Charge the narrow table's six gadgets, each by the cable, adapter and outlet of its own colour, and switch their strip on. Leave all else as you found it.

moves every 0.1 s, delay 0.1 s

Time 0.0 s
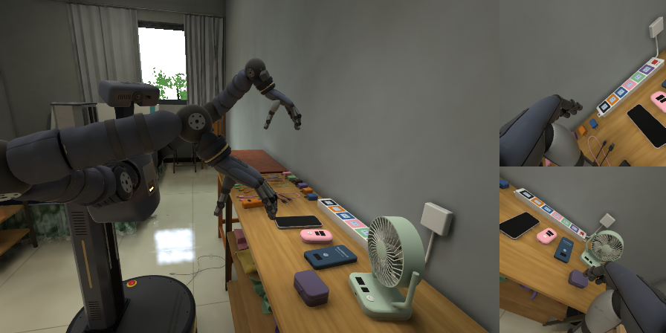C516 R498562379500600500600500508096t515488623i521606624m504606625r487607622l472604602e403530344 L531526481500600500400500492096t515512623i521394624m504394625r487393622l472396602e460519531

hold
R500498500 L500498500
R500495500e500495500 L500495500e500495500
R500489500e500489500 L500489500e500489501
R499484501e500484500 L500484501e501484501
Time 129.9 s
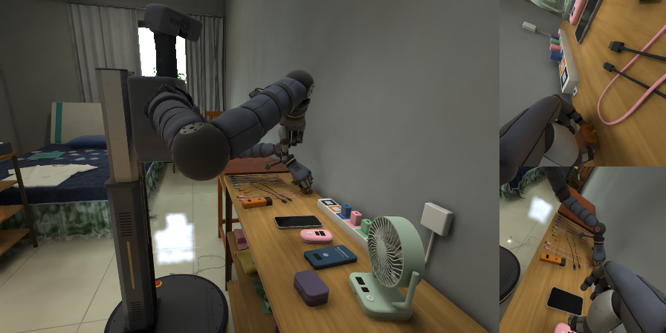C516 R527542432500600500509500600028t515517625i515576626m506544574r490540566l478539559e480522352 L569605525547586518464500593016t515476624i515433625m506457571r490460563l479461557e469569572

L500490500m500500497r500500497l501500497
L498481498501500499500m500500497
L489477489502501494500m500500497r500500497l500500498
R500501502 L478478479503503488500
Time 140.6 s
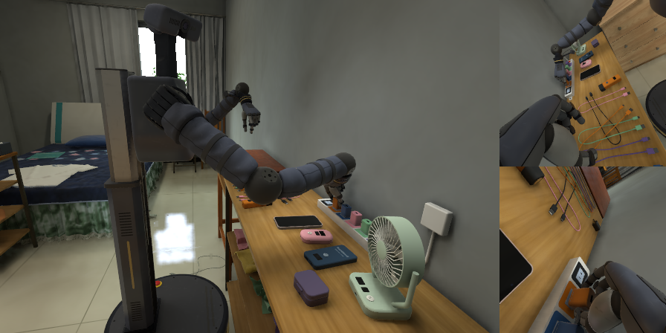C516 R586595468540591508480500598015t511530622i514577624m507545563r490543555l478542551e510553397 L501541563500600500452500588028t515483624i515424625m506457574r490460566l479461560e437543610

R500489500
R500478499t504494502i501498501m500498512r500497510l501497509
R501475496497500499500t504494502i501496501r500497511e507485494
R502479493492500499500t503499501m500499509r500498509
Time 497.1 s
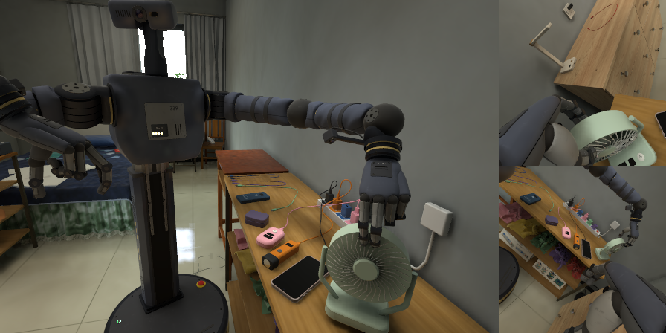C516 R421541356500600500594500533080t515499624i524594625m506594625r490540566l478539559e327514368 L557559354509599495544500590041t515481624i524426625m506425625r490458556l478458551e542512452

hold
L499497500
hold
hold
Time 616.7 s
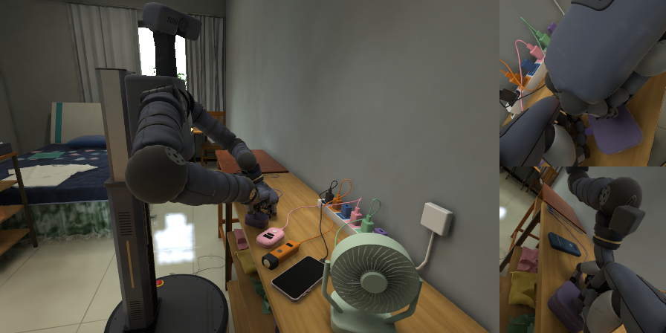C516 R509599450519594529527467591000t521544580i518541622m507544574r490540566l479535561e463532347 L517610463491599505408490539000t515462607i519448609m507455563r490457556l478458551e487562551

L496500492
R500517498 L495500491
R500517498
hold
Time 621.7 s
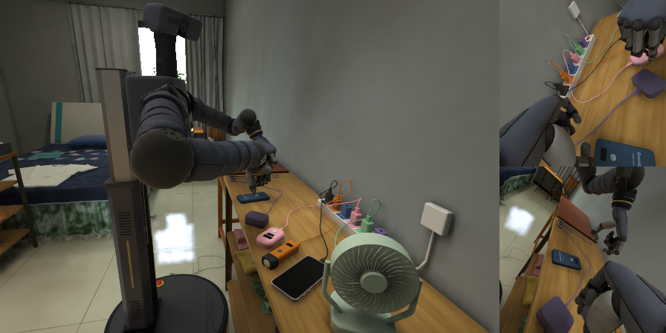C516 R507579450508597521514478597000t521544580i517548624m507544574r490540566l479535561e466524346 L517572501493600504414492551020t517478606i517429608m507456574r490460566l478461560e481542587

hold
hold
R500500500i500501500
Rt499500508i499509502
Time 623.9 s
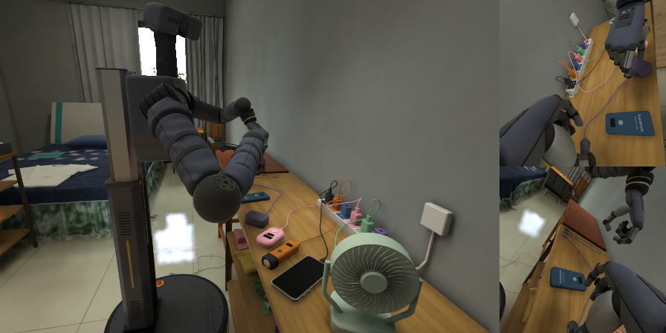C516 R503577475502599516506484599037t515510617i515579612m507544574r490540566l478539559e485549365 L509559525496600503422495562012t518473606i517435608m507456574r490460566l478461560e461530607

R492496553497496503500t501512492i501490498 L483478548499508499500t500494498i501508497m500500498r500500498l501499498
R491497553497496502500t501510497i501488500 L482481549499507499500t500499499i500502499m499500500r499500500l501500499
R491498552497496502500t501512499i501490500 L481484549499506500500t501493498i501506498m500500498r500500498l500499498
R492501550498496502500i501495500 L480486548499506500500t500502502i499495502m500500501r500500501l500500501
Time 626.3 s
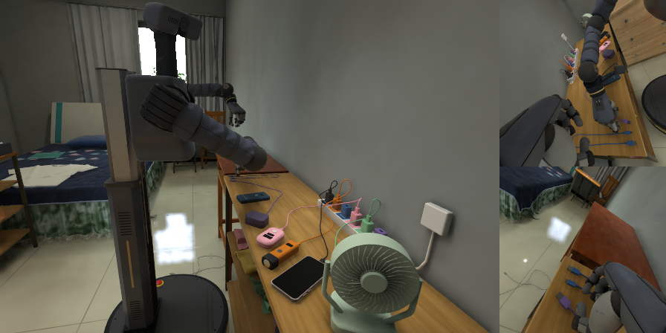C516 R487601563489599502489497599006t518532606i518562608m507544574r490540566l479539559e505551459 L482542586500600500441500581010t517470606i517435608m506456574r490460566l479461560e392498610

R500502499500504500500
R500505498500508500500
R500506497500509500500
R499506497500510500500
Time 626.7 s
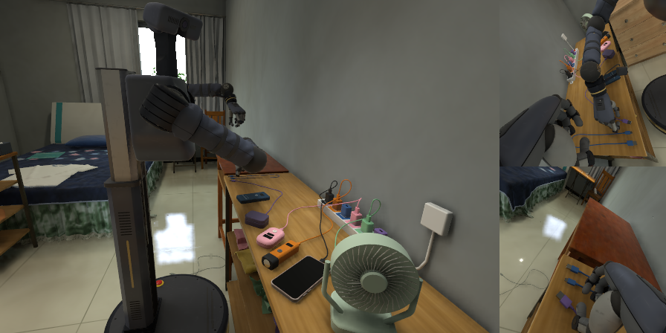C516 R488603562489599503497497600006t518532606i518562608m507544574r490540566l479539559e505553458 L482542586500600500441500581010t517470606i517435608m506456574r490460566l479461560e392498610

R499506498500510500500
R499507498500510499500
R500507497500510499500
R500507497500509500500
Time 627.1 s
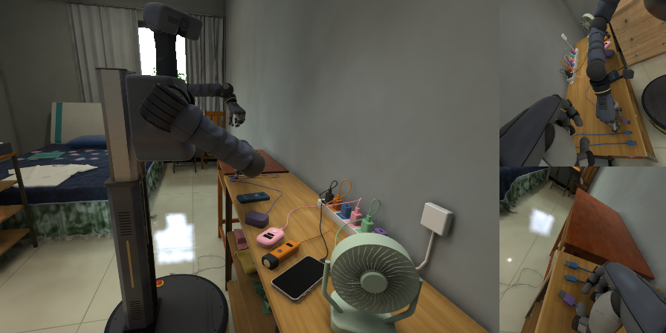C516 R487605562490599504511497599006t518532606i518562608m507544574r490540566l479539559e504556456 L482542586500600500441500581010t517470606i517435608m506456574r490460566l479461560e392498610

R500508498500508500500
R500509498500506500500
R499510499500503500500
R500510499
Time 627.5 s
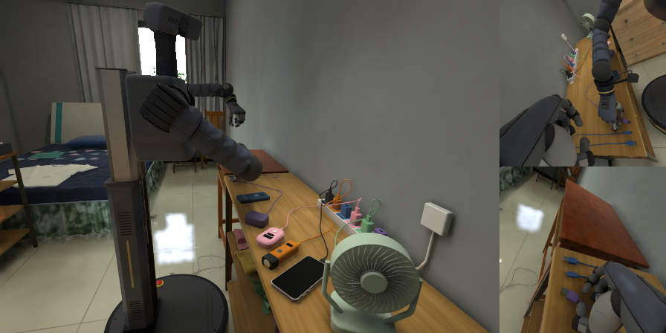C516 R487609561490599505521497598006t518532606i518562608m507544574r490540566l479539559e501559455 L482542586500600500441500581010t517470606i517435608m506456574r490460566l479461560e392498610

R500506500
R500503500
R500503500
hold
hold
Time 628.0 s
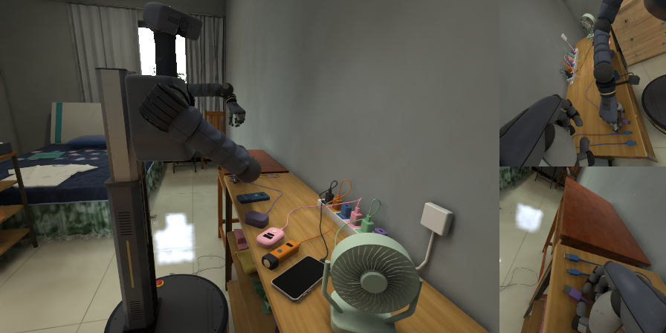C516 R487611561490599505521497598006t518532605i518562607m507544574r490540566l479539559e500560455 L482541586500600500441500581010t517470606i517435608m506456574r490460566l479461560e392498610

Rt500504501i500495500
hold
hold
Ri501495501
hold
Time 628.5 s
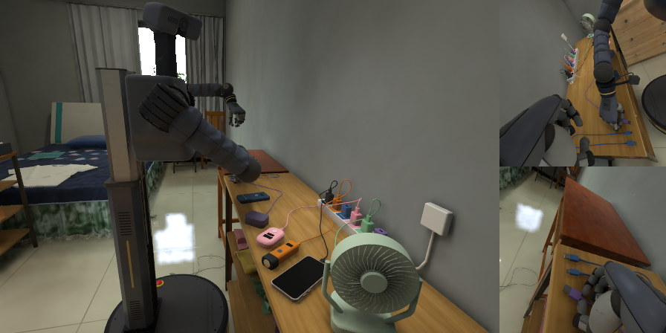C516 R487611561490599505521497598000t518536606i518557608m507544574r490540566l479539559e500560455 L482542586500600500441500581010t517470606i517435608m506456574r490460566l479461560e392498610

Rt500498501i501495500
Rt500498500i500499500
Rt500502499i500497498m500500499r500500499l500500499
Rt501508497i501493496m500500497r500500497l500500498
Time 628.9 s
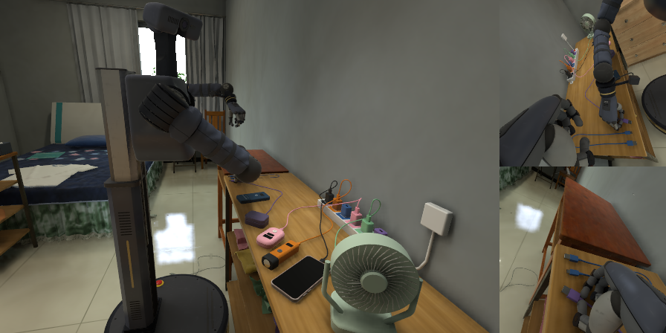C516 R487611561490599505521497598000t518535606i519554608m507544574r490540566l479539559e500560455 L482542586500600500441500581010t517470606i517435608m506456574r490460566l479461560e392498610

Rt501511495i502490494l501500497
Rt500507497i501494497m500500497r500500497
Rt500504499i500497499m500500497r500500497l501501497
Rt500502500i500498500m500500497
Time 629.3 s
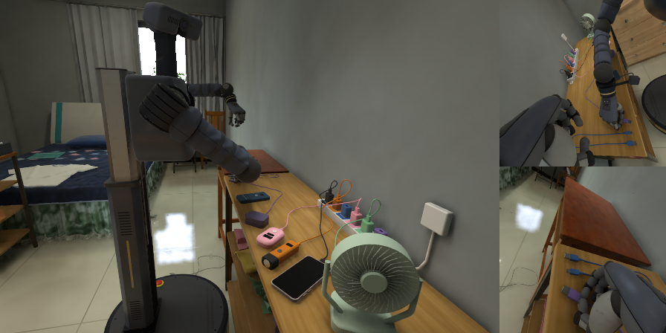C516 R487611561490599505521497598000t518537605i519552606m507544571r490540563l479539556e500560455 L482542586500600500441500581010t517470606i517435608m506456574r490460566l479461560e392498610

Rr500501498l500501499
hold
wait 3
R500500499
R500497499
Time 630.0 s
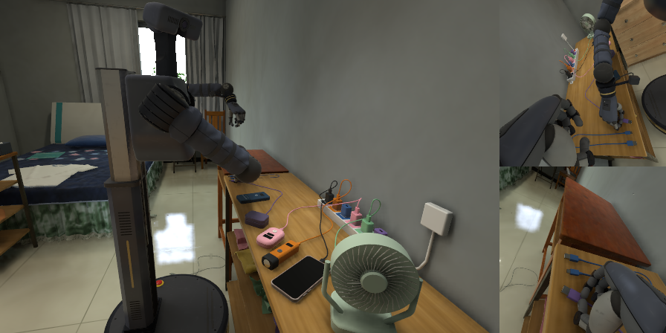C516 R487611561490599505521497598000t518537606i519552607m507544568r490541560l479540555e500560455 L482542586500600500441500581010t517470606i517435608m506456574r490460566l479461560e392498610

R500492500
R500487500t501504498i501496498m499500501r500500501l500500501
R500482500e507491501
R500479500e508489502
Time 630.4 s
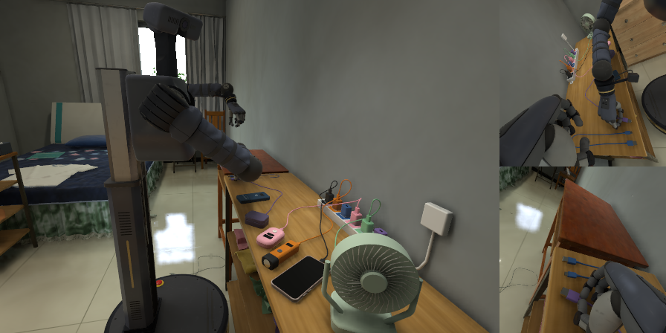C516 R487607561490599505521497598000t518537606i519552608m506544569r490541561l479540555e501559455 L482542586500600500441500581010t517470606i517435608m506456574r490460566l479461560e392498610

R500483500
R500491500
hold
hold
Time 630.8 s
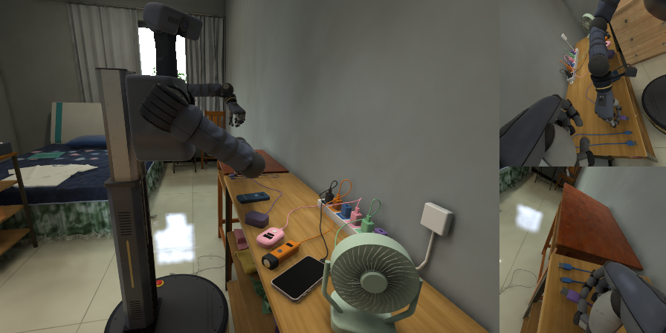C516 R487601561490599505521497598000t518537606i520552607m506544569r490541561l479540556e504556455 L482542586500600500441500581010t517470606i517435608m506456574r490460566l479461560e392498610

hold
R510492489500496501500
R520483477500491501500
R528476469500488501500
R529473466499487501500e527472469
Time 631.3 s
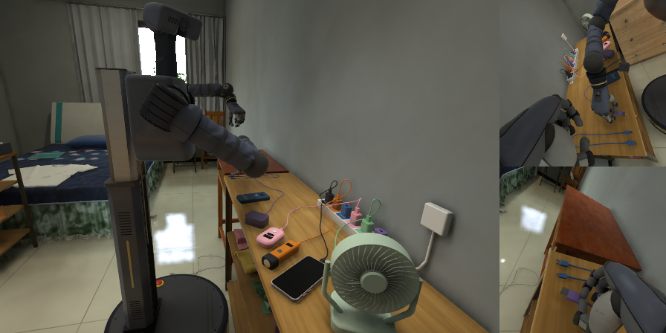C516 R493597555489599504513497599000t518537606i520552607m506544569r490541561l479540556e510552447 L482542587500600500441500581010t517470606i517435608m506456574r490460566l479461560e392498610

R527470465500487500500e525471468
R524468465500487499500
R520467464501487496500
R517465463501488494500
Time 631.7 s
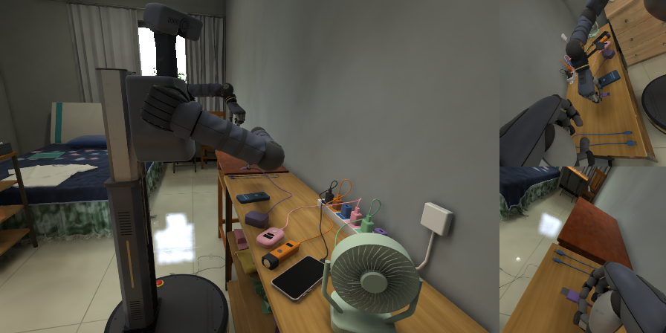C516 R503586542489599502496497600000t518537606i520552607m506544569r490541561l479540556e517543437 L482542586500600500441500581010t517470606i517435608m506456574r490460566l479461560e392498610

R514463462502489492500
R512462463502490492500
R511463463502490492500
R511464463502490491500 L502500498
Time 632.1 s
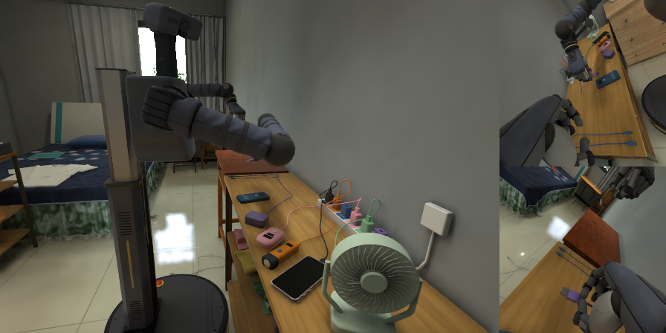C516 R510568524501600505478495597000t518537606i520552607m506544569r490541561l479540556e522533418 L482542586500600500441500581010t517470606i517435608m506456574r490460566l479461560e392498610

R512467461502490491500 L510500488501500497500
R513470458503490492500 L520500476502500494500
R514473455503491493500e492486457 L527500468502499493500
R514477453503492493500e488487455 L529500465502499493500
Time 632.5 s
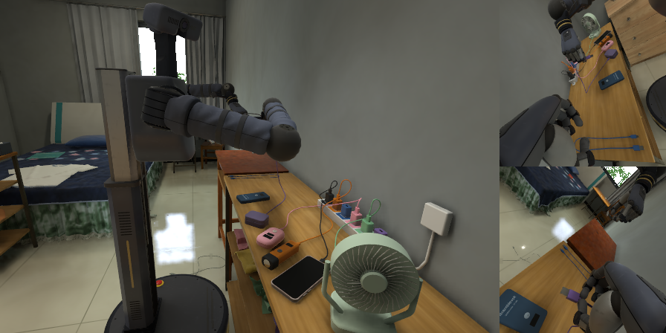C516 R515556509512599510464495593000t518537606i520552607m506544569r490541561l479540556e521528406 L487542582504600501441502581010t517470606i517435608m506456574r490460566l479461560e395499612

R514482452503493493500 L530500465502499492500
R513487450502494494500 L530500465503499491500
R513491449502495494500 L529500465503499491500
R514495448503495495500 L529500465502500492500
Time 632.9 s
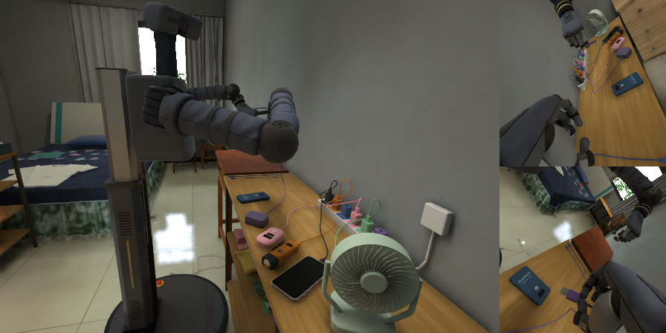C516 R522547486522596517453495588000t518537606i520552607m506544569r490541561l479540556e512524381 L502542565517598506440506580010t517470606i517435608m506456574r490460566l479461560e413507617

R517498449503496495500 L530500465502500492500
R519500450503497494500 L530500465502499492500
R523502452504499493500 L530500465502499491500
R526504454504501492500e468496470 L529500465503499491500
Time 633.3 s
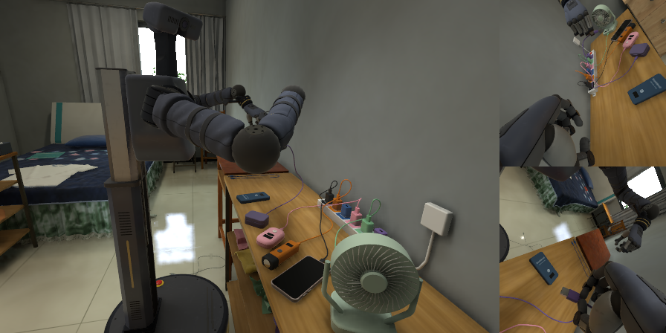C516 R529546467528593523449494586000t518537606i520552607m506544569r490541561l479540556e502525368 L514542552526596508440509580010t517470606i517435608m506456574r490460566l479461560e429514618

R530507457504502491500e471495475 L529500465503499492500
R533510459505503491500 L530500465502499492500
R535512463505505490500 L531501466502499491500e547514480
R537514466505506490500 L530501466503499491500e544511479
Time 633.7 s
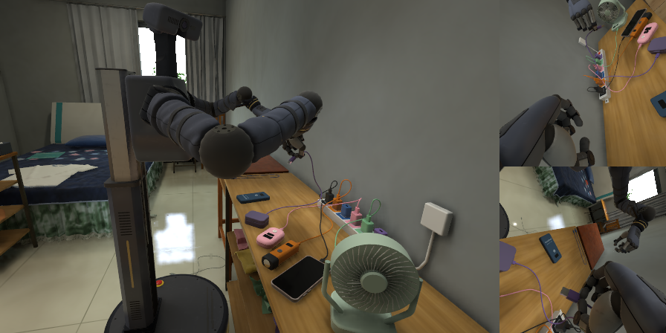C516 R542548449540587529450494586000t518537606i520552607m506544569r490541561l479540556e489524357 L527542537537592512440514579010t517470606i517435608m506456574r490460566l479461560e451523613

R538514467505506489500 L529501466503499492500
R538515468505507489500 L529500465502499492500
R537516471505507489500 L530500465502499491500
R534517474505506489500 L529501466503500491500
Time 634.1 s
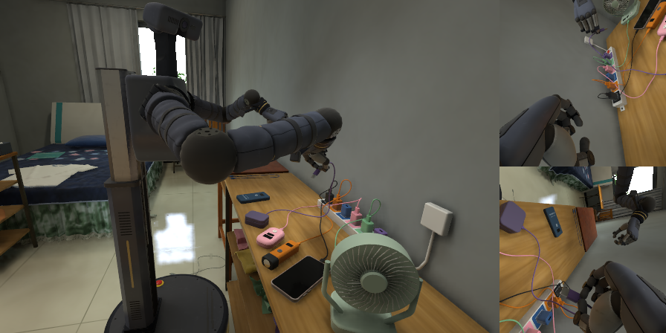C516 R559554435556577531458494590000t518537606i520552607m506544569r490541561l479540556e483525353 L541542523547587516441518579010t517470606i517435608m506456574r490460566l479461560e470528602

R530517478504506490500 L526501470502500492500
R527518482503506490500 L520500476501500494500
R524517486502506491500 L511500486501500497500
R520514488502505492500
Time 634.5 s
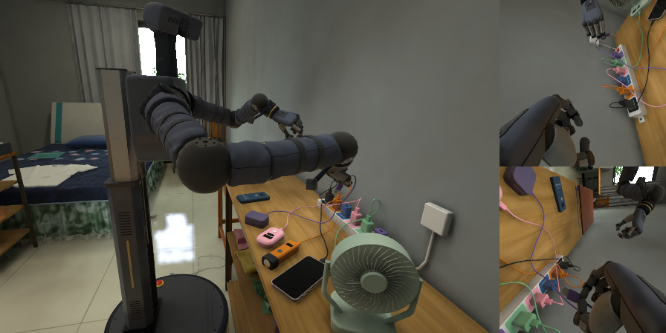C516 R574561425569566530465494593000t518537606i520552607m506544569r490541561l479540556e481529354 L552542510556580519443521579010t517470606i517435608m506456574r490460566l479461560e482532591

R511508493 L500500501500500499500
R503502498500501498500
hold
hold
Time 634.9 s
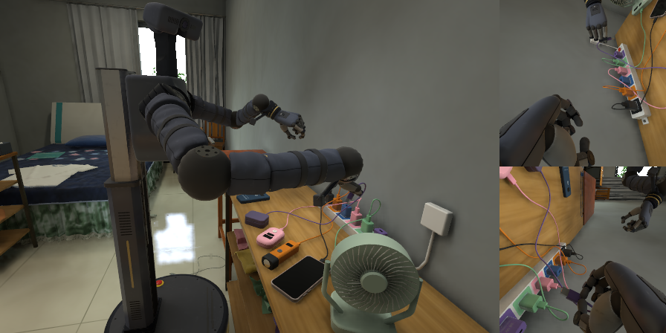C516 R579565421575560528469495595000t518537606i520552607m506544569r490541561l479540556e481532355 L553542509557579520443522579010t517470606i517435608m506456574r490460566l479461560e483532590

hold
hold
hold
R507505497501501497500 L508503486499499498500
R515510493502503494500 L517507471498499496500
